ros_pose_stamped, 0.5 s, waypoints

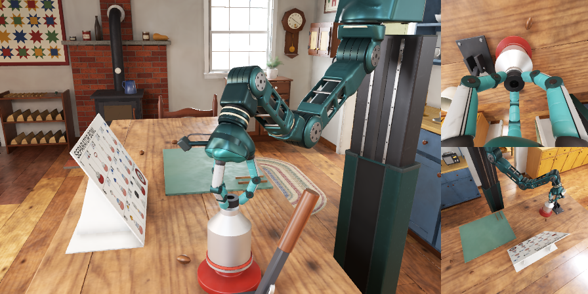R 642 154 198, -2 0 -100, -88 -48 2, 30, tips 0 -24 151, 19 11 152, -20 12 152. Base. Camera 1014 710 525, -51 -81 -31, -85 53 0
pose: {position: {x: 0.6417, y: 0.1545, z: 0.1981}, orientation: {x: 0.860, y: -0.510, z: -0.006, w: 0.006}}
gripper: {position: 0.0301}
thumb: {thumb_x: 0.0000, thumb_y: -0.0245, thumb_z: 0.1513}
index: {index_x: 0.0195, index_y: 0.0113, index_z: 0.1520}
middle: {middle_x: -0.0200, middle_y: 0.0115, middle_z: 0.1520}
base: {forward: 0.0000, left: 0.0000, turn_left: 0.000}

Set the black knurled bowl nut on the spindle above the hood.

pose: {position: {x: 0.6420, y: 0.1547, z: 0.2023}, orientation: {x: 0.859, y: -0.512, z: -0.001, w: -0.002}}
gripper: {position: 0.0319}
thumb: {thumb_x: 0.0000, thumb_y: -0.0258, thumb_z: 0.1515}
index: {index_x: 0.0209, index_y: 0.0120, index_z: 0.1523}
middle: {middle_x: -0.0214, middle_y: 0.0122, middle_z: 0.1523}
base: {forward: 0.0000, left: 0.0000, turn_left: 0.001}
